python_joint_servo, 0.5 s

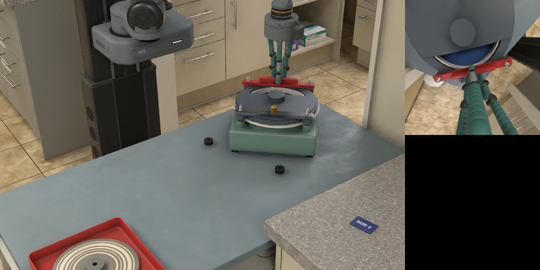R joints 9 -64 37 95 -15 57 53, 443 300 147, 0 -1 -100, -23 -97 1, 20. Torso joints 805. Base. Camera 1741 -799 993, -72 45 -53, 55 84 -3
arm.servo_j([0.158, -1.116, 0.645, 1.652, -0.266, 0.994, 0.923])
arm.gripper.move(0.020)
torso.move(0.805)
base.move(0.000, 0.000, 0.000)

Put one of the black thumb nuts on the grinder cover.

arm.servo_j([0.158, -1.116, 0.647, 1.652, -0.265, 0.991, 0.924])
arm.gripper.move(0.037)
